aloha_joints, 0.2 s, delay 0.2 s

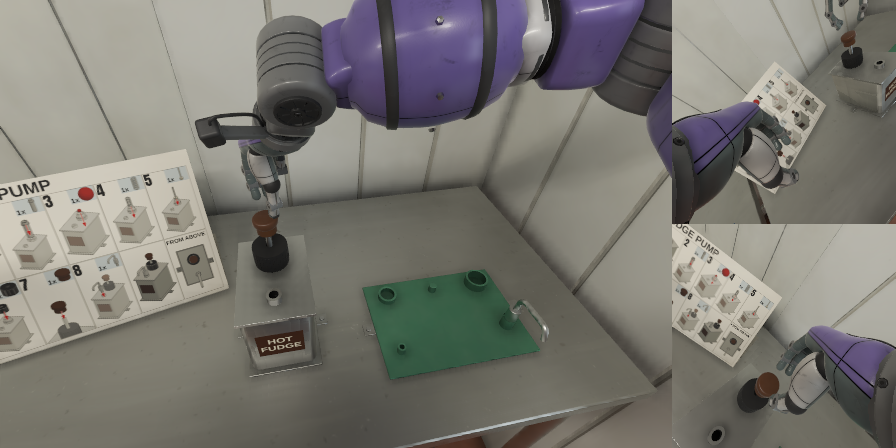R joints 122 33 -106 108 68 -64 72, 507 -41 1131, -1 2 -100, 98 19 0, 36, tips 15 19 124, 24 70 126, 7 71 125, -10 42 56. L joints 32 89 -10 122 88 -62 9, 402 323 1135, 0 1 -100, -91 41 0, 37, tips 15 -21 125, 24 -73 125, 6 -73 126, -10 -40 66. Torso joints 515. Base. Head -17 41. Camera 113 -24 1418, 72 -22 -66, -30 -96 0
[0.555, 1.555, -0.166, 2.121, 1.543, -1.076, 0.152, 0.39, 0.015, -0.021, 0.125, 0.024, -0.073, 0.125, 0.006, -0.073, 0.126, -0.010, -0.040, 0.066, 2.131, 0.582, -1.853, 1.885, 1.192, -1.111, 1.260, 0.37, 0.015, 0.019, 0.124, 0.024, 0.070, 0.126, 0.007, 0.071, 0.125, -0.010, 0.042, 0.056, 0.515, 0.000, 0.000, 0.000, -0.301, 0.722]

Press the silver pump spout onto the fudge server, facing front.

[0.551, 1.571, -0.166, 2.122, 1.554, -1.062, 0.150, 0.39, 0.015, -0.021, 0.125, 0.024, -0.073, 0.125, 0.006, -0.073, 0.126, -0.010, -0.040, 0.066, 2.169, 0.906, -1.860, 2.048, 1.292, -1.005, 0.894, 0.55, 0.015, 0.012, 0.124, 0.024, 0.080, 0.126, 0.007, 0.080, 0.125, -0.010, 0.040, 0.065, 0.513, 0.000, 0.000, 0.000, -0.301, 0.722]
